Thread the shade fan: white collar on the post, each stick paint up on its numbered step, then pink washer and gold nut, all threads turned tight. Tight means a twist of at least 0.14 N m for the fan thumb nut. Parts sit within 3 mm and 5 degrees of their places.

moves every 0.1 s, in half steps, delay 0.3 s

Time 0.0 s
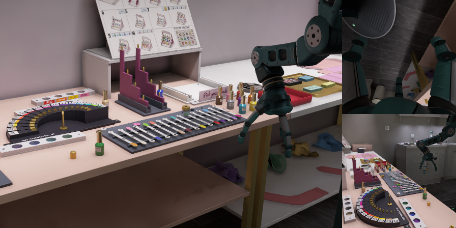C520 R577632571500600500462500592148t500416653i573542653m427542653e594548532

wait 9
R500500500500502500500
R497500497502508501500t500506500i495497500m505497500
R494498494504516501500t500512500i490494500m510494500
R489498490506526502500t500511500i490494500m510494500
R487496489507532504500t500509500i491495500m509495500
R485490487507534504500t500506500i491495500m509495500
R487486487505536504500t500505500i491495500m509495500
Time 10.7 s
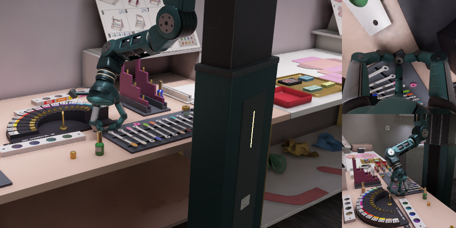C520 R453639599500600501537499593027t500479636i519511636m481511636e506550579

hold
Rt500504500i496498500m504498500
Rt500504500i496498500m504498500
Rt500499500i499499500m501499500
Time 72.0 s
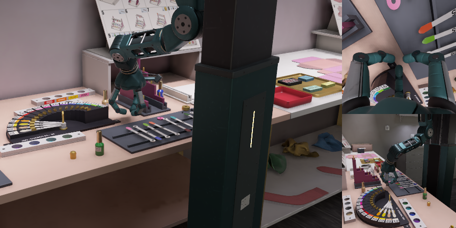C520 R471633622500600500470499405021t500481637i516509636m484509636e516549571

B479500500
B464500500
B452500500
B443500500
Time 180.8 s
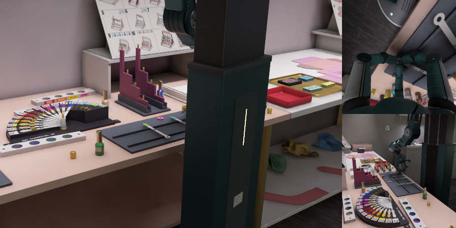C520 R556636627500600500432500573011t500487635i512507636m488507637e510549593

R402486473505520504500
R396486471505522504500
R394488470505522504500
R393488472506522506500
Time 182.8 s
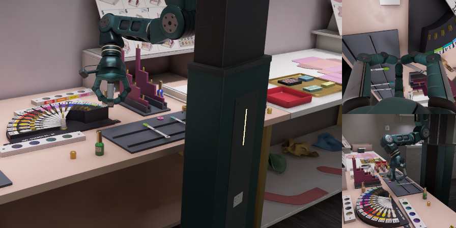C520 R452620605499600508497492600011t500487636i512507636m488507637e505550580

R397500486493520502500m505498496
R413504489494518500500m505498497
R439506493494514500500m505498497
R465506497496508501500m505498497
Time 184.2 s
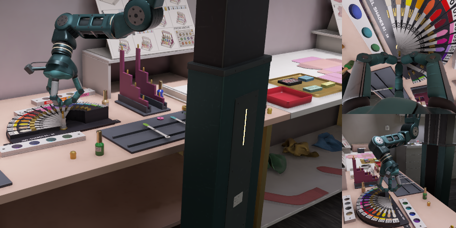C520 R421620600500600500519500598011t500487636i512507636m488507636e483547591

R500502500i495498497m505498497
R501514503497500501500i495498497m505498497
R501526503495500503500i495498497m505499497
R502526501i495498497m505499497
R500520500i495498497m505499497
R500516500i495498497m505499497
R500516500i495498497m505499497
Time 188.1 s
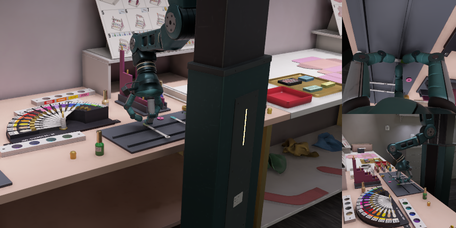C520 R490633603498600501463499593020t500481637i516509636m484509636e510548564

R608498512501474496500
R598496508499476496500
R582494507499480496500
R559496506501486496500
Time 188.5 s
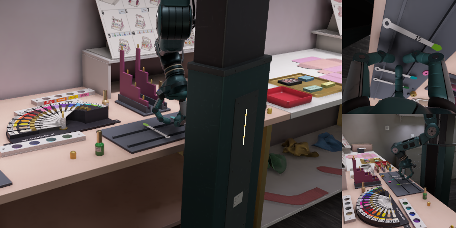C520 R510634604498600500448499586020t500481637i516509636m484509636e504547560

R536498505501492496500
R517498506
hold
R501500503
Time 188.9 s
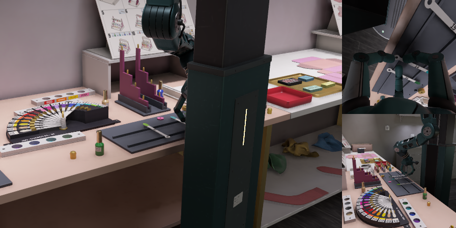C520 R525633604499600500438499579020t500481637i516509636m484509636e496547561

hold
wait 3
R498512499
R496522499
R498522499
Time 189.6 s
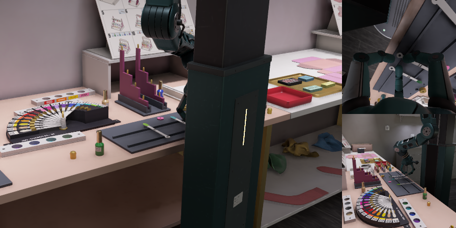C520 R526633605500600500438500578020t500481637i516509636m484509636e495547562

R500518500
R500512500
R500506500
R500502500
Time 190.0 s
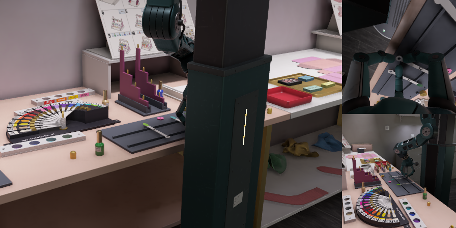C520 R526636605500600500437500578020t500481637i516509636m484509636e496548563

hold
Rt500503500i498499500m502499500
Rt500505500i496498500m504498500
R500502500t500505500m504498500
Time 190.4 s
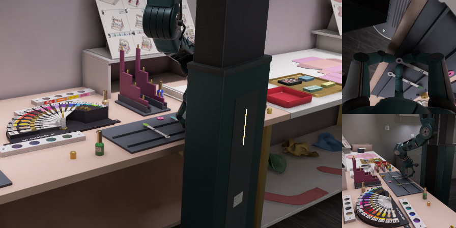C520 R526638605500600500438500578020t500481637i516509636m484509636e496548564

Rt500504500i496498500m504497500
Rt500502498i498499498m503498498
Rt500501500i499500500m501500500
Rt500501499i498499498m502499498
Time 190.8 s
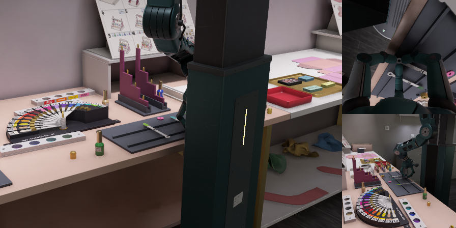C520 R526638605500600500438500578011t500487637i512507636m488507637e496548564

Rt500503498i495497497m505497497
hold
hold
R500494500
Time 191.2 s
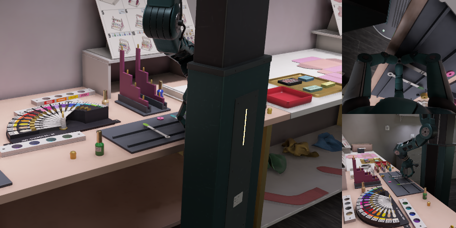C520 R526638605500600500438500578010t500487636i512507636m488507636e496548564

R497488501
R492480499500504500500
R479474500502508501500
R448478500504516501500
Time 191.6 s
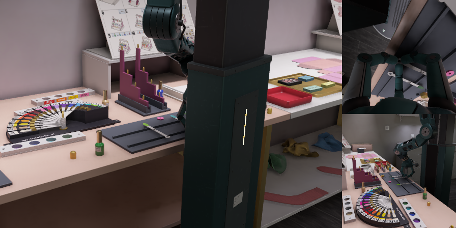C520 R526637605500600500438500578010t500487636i512507636m488507637e496548564

R416488498504526501500
R398496499504532501500
R389498498503534503500
R387496497503534505500
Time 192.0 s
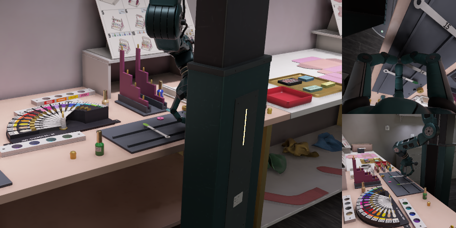C520 R518633605500600502444499583010t500487636i512507636m488507637e497547560

R385492497503534505500
R386484495501534504500
R387476493501532504500
R389468492501532504500
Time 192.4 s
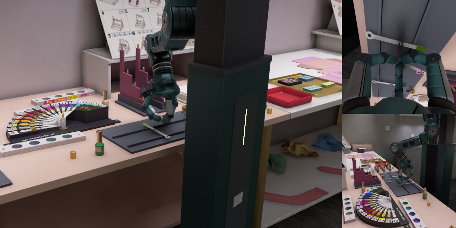C520 R493632604500600505469496595010t500487636i512507636m488507637e510547563

R390462490499532504500
R389462492499532504500
R389464492499532504500
R387470493497534503500
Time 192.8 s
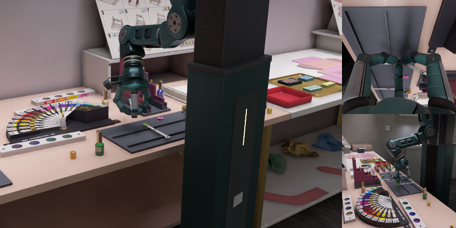C520 R473627603501600506488494599010t500487636i512507636m488507637e513548569

R386478495497532503500
R383488498497532503500
R385494499495532503500
R398502499495530503500
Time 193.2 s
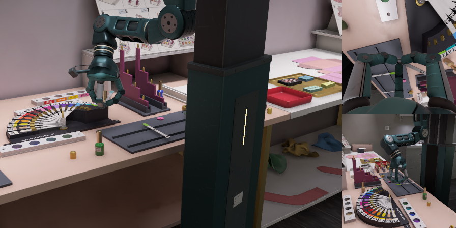C520 R447619601501600504513495599010t500487636i512507636m488507637e504550581

R414508500495524503500
R441508502497516503500
R464506501499510502500
R485504501499506502500
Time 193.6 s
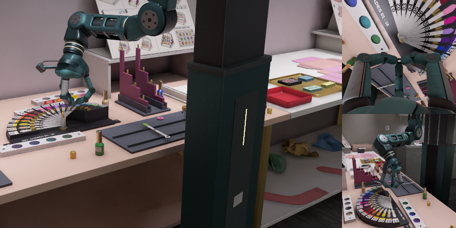C520 R428619600501600502532498595010t500487636i512507636m488507637e493549587

hold
R500500500
hold
R500500500
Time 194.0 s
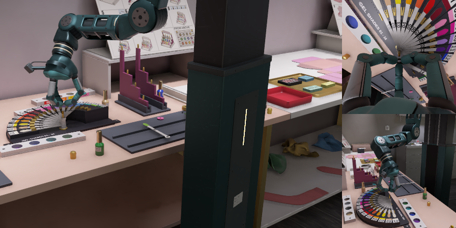C520 R421620601500600500538500592010t500487636i512507636m488507637e486548590

hold
hold
R500512500497498501500
R500524500
R500526500
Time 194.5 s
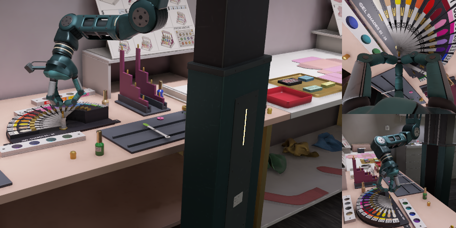C520 R421620601500600500538500593010t500487636i512507636m488507637e486548589

R500520500
R500516500
R500516500
R500518500
